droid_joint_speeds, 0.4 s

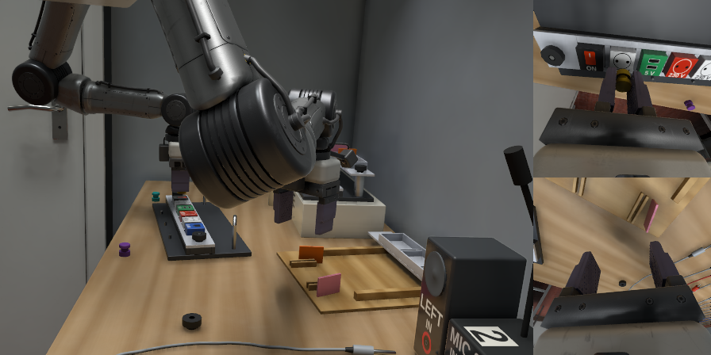R joints 14 31 -53 114 29 -96 25, 329 -138 123, 0 0 -100, 53 -85 0, 69. L joints -27 32 -16 123 19 -86 21, 209 277 86, 1 0 -100, -14 -99 0, 19. Torso joints 551. Camera -14 -864 362, 35 91 -21, 94 -34 6

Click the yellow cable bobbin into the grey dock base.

[0.00, 0.00, 0.00, 0.00, 0.00, 0.00, 0.00, 0.27, -0.23, 0.00, 0.08, -0.22, -0.04, 0.38, 0.03, 1.00, 0.000]
